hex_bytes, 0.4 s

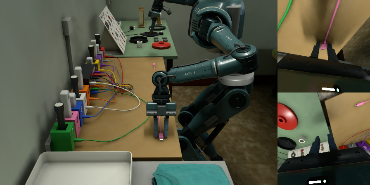R 79 458 1907, -22 98 3, -11 0 -99, 26. L 72 623 932, -2 94 -34, 100 1 -2, 26. Base. Camera 638, -1 43 90, 100 2 0

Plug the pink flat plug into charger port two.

800800800800800800C2F7F97FE8018007F4800FFF800800800
